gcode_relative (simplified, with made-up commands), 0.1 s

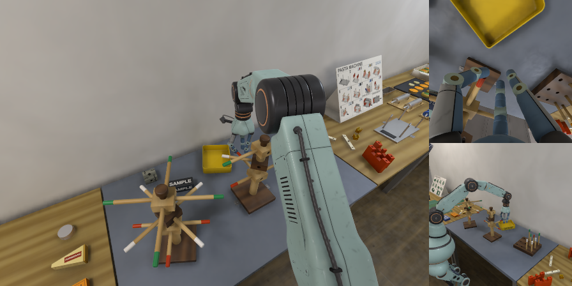R 531 -228 142, -12 -1 -99, 0 -100 1, 29, tips 0 -31 146, 14 13 156, -15 8 156. Base. Head -29 42. Camera 46 170 730, 65 -35 -67, -48 -88 0

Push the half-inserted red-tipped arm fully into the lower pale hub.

G91 G1 X-5.2 Y0.2 Z0.5 A-0.1 B0.1 C-0.1 S28.8
